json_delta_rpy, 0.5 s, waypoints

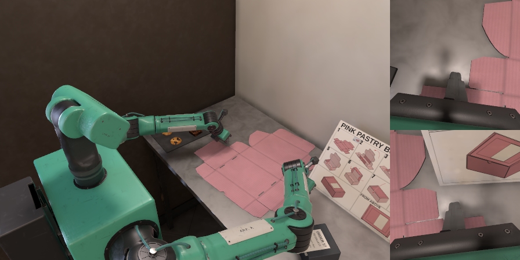R 831 -64 19, 49 6 -87, 13 -99 0, 0. L 772 389 15, 49 8 -87, 13 -99 -1, 0. Base. Camera -17 -638 1083, 41 68 -61, 83 -55 -7

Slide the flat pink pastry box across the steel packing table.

{"right": {"position": {"x": -3.5, "y": 5.6, "z": -7.7}}, "left": {"position": {"x": -5.0, "y": -0.8, "z": -2.5}, "rotation": {"roll": 0.0, "pitch": 0.1, "yaw": 0.0}}}
